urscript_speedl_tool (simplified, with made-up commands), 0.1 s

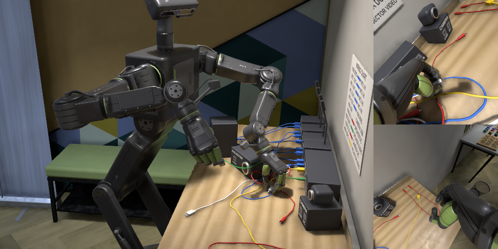R 92 505 1082, 47 84 28, 17 22 -96, 8, tips 18 31 106, 18 64 108, 6 44 74, -10 40 66, -21 39 60. L 312 778 1407, -5 99 -9, -79 1 61, 6, tips 15 -31 125, 23 -53 125, 8 -51 125, -10 -43 56, -22 -41 51. Base. Camera 794, 0 35 94, 100 0 0

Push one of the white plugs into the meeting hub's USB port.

right: speedl(in_tool([-0.002, -0.003, -0.002, 0.00, 0.00, 0.00]), a=5)
right: rq_move(234)
right: set_thumb([0.000, 0.000, 0.000])
right: set_index([0.000, 0.000, 0.000])
right: set_middle([0.000, 0.000, 0.000])
right: set_ring([0.000, 0.000, 0.000])
right: set_little([0.000, 0.000, 0.000])
left: speedl(in_tool([0.026, -0.027, 0.034, 0.05, -0.02, -0.10]), a=5)
left: rq_move(255)
left: set_thumb([0.000, 0.000, 0.000])
left: set_index([0.000, 0.000, 0.000])
left: set_middle([0.000, 0.000, 0.000])
left: set_ring([0.000, 0.000, 0.000])
left: set_little([0.000, 0.000, 0.000])
set_base([0.000, 0.000, 0.00])
